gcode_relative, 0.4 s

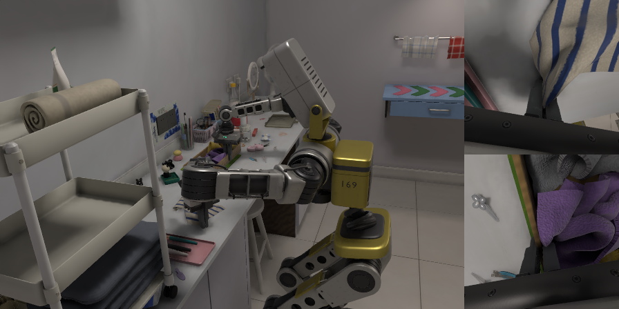R 507 -352 793, 1 0 -100, 100 -1 1, 6. L 389 173 773, 0 0 -100, -54 -84 0, 2. Base. Camera -159 1219 1492, 35 -86 -37, -93 -36 -6

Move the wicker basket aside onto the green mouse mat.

T1 G91 G1 X-0.2 Y-0.4 Z-0.9 A-0.1 B0.1 C0.0 S26.2
T2 G91 G1 X0.0 Y0.0 Z0.0 A0.0 B0.0 C0.0 S0.1
